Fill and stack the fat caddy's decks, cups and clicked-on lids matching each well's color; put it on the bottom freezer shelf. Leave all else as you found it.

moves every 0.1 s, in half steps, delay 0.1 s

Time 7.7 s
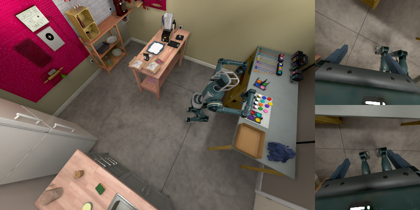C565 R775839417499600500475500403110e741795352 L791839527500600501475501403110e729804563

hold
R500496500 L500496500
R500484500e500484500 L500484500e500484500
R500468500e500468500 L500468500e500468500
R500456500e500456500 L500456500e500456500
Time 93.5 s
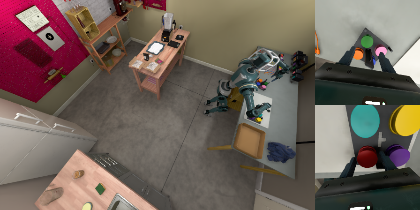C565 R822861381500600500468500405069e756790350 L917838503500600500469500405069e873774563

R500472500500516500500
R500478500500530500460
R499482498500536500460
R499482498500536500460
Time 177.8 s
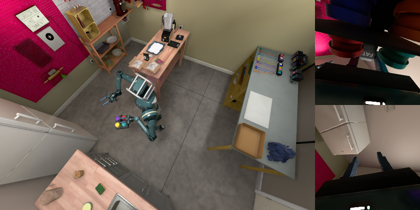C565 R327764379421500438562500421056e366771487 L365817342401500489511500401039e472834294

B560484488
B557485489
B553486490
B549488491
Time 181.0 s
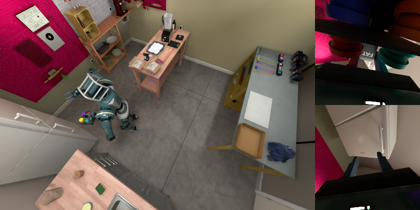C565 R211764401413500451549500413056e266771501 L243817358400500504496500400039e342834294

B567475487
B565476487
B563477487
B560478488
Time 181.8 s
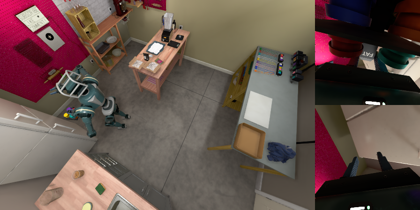C565 R157764420410500457543500410056e218771517 L186817375401500511489500401039e279834305

B531489494
B523492496
B515495497
B507497498
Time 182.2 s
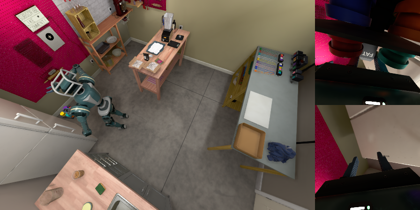C565 R145764425409500458542500409056e206771521 L173817380401500513487500401039e263834308

hold
hold
hold
hold
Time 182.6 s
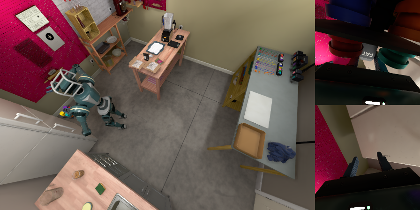C565 R145764426409500459541500409056e205771522 L172817380401500513487500401039e261834309

hold
hold
hold
R507498481 L504508499
R512498458500498500500 L508518501
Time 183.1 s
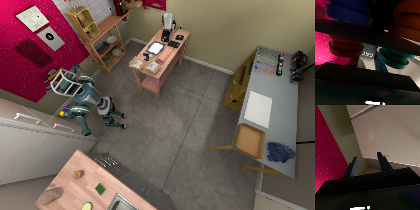C565 R144764426409500459541500409056e205771522 L172817380401500513487500401039e261834309

R520498431500496500500 L510532499
R526496413500494500500 L513536500
R530496402500494500500 L513538500
R532496398500494500500 L513534500
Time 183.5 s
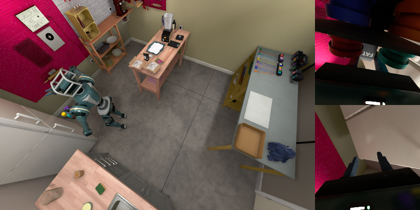C565 R148763413410500456544500410056e195771511 L174824380401500513487500401039e265834308

R530496396500492500500 L510524499
R530496396500492500500 L507516499500500500500
R532496398500494500500e468488394 L503506500
R533496396500494500500
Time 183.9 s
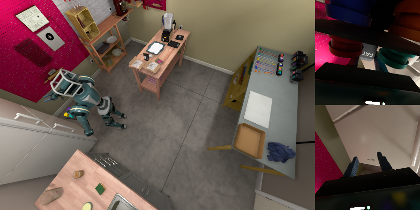C565 R154763391412500452548500412056e184770489 L176830380401500513487500401039e268835308

R533496396501492502500
R532494398498492501500
R532496398498492501500
R532496398500494500500
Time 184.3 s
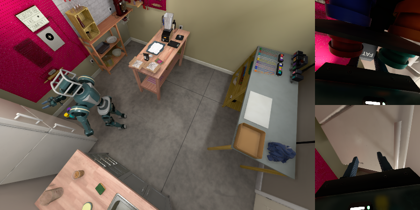C565 R160762368415500448552500415056e180768466 L176830380401500513487500401039e268835308

R530496402500494500500
R528496412500494500500
R521498432500494500500
R514498454
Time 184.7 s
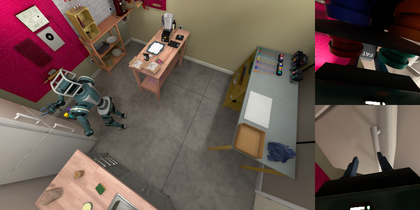C565 R166761347417500444556500417056e183767447 L176830380401500513487500401039e268835308

R508498478
hold
hold
hold
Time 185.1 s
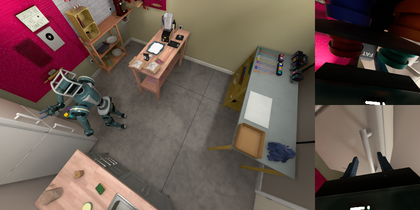C565 R167761341418500443557500418056e184766441 L176830380401500513487500401039e268835308

hold
hold
hold
L502494499
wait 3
R487500490
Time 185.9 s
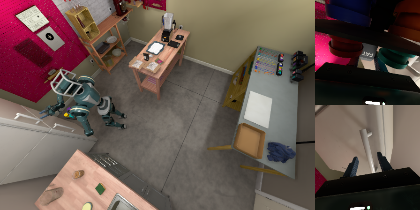C565 R167761341418500443557500418056e184767441 L176830380401500513487500401039e268835308

R471500478
R459500467
R456500464
R456500466
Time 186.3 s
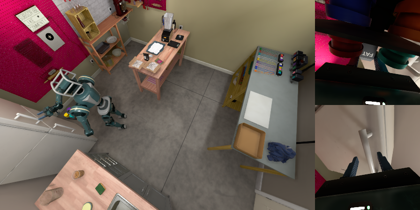C565 R162761337418500443557500418056e185767439 L176830380401500513487500401039e268835308

R460500471
R467498476
R473498481
R485498489
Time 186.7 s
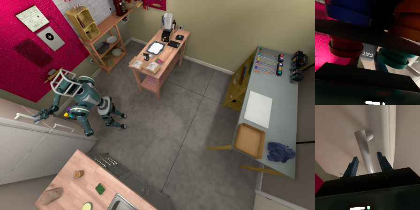C565 R153761331418500443557500418056e186767435 L176830380401500513487500401039e268835308

hold
hold
R503500500500500500460
R500500500500500500460
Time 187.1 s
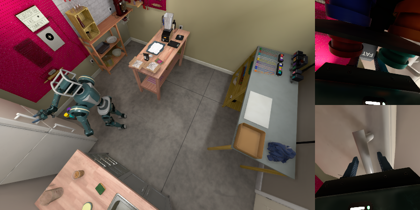C565 R151761329418500443557500418056e187767434 L176830380401500513487500401039e268835308

R500500500500500500460
R501500502500500500460
R503500500500500500463
hold
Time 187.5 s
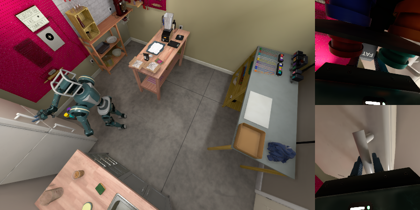C565 R151761329418500443557500418024e187767434 L176830380401500513487500401039e268835308

hold
hold
R503498500
R506498508
R510498515500496500500
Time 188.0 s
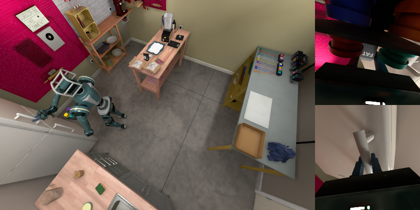C565 R151761330418500443557500418022e187767434 L176830380401500513487500401039e268835308

R514498522
R517500530500494500500
R520500536500494500500
R522500544500494500500 L504494507
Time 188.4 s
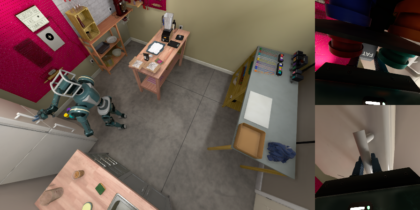C565 R151761330419500441559500419022e186767437 L176831379401501513487500401039e269835308

R525500555500494500500
R526500562500492500500
R526500565500492500500
R523500567500492500500
